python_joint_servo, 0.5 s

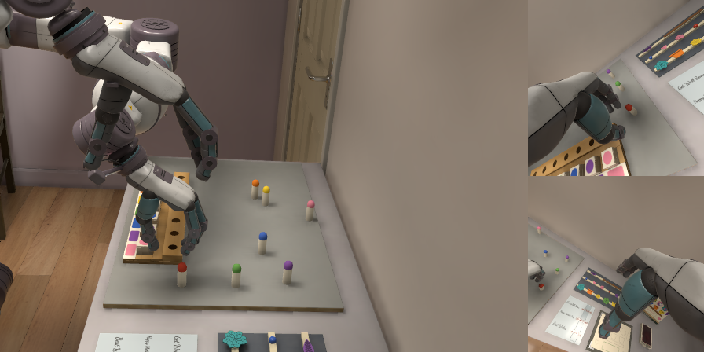R joints 42 94 14 108 90 -77 19, 616 -560 389, 0 0 -100, 100 0 0, 119, tips 21 -14 152, 30 130 154, 6 130 155. L joints 117 -2 -96 98 49 -94 100, 629 -296 91, 1 4 -100, -100 1 -1, 40, tips 21 -27 153, 34 -88 154, 9 -88 155. Torso joints 387. Base. Camera 691 -1271 722, 10 89 -44, 99 -7 8
right.servo_j([0.734, 1.638, 0.242, 1.881, 1.564, -1.351, 0.332])
right.gripper.move(0.119)
right.move_thumb(0.021, -0.014, 0.152)
right.move_index(0.030, 0.130, 0.154)
right.move_middle(0.006, 0.130, 0.155)
left.servo_j([2.049, -0.042, -1.676, 1.709, 0.859, -1.638, 1.747])
left.gripper.move(0.040)
left.move_thumb(0.021, -0.027, 0.153)
left.move_index(0.034, -0.088, 0.154)
left.move_middle(0.009, -0.088, 0.155)
torso.move(0.387)
base.move(0.000, 0.000, 0.000)

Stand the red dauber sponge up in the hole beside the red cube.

right.servo_j([0.735, 1.636, 0.242, 1.881, 1.563, -1.352, 0.332])
left.servo_j([1.982, -0.080, -1.612, 1.597, 0.803, -1.618, 1.676])
left.gripper.move(0.041)
left.move_thumb(0.022, -0.027, 0.153)
left.move_index(0.034, -0.087, 0.154)
